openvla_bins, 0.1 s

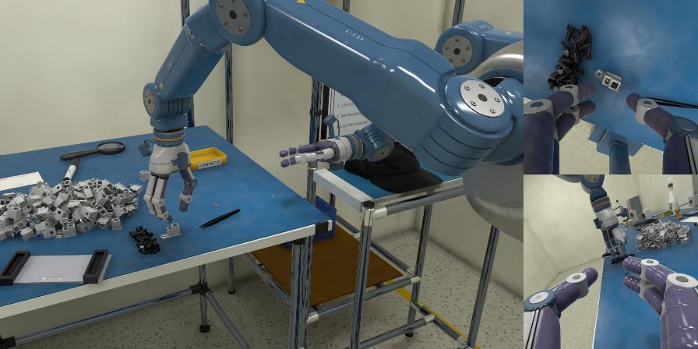R 67 -35 1172, -88 18 -43, -45 -6 89, 29, tips 0 -24 146, 12 22 146, -12 22 146. L -181 72 1085, -1 92 40, 61 -31 73, 34, tips 0 26 145, 12 -25 146, -12 -25 146. Camera 564, 1 -92 -40

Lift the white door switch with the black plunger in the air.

128 128 128 128 128 128 59 128 128 128 128 128 128 128 128 128 128 130 129 128 128 128 69 128 128 128 128 128 128 128 128 128
